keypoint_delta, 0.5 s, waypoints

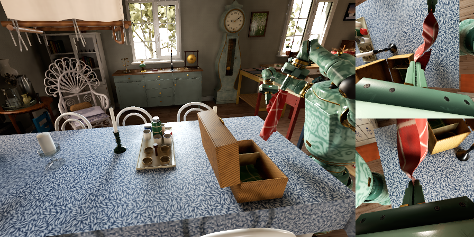R 593 421 1054, -14 80 -58, -99 -14 3, 2. L 567 271 890, -29 95 13, 90 32 -29, 1. Base. Camera 683, -1 44 90, 100 3 0

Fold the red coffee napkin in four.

R502474520490522538499522537 L511521512501500493508504487 B500500500
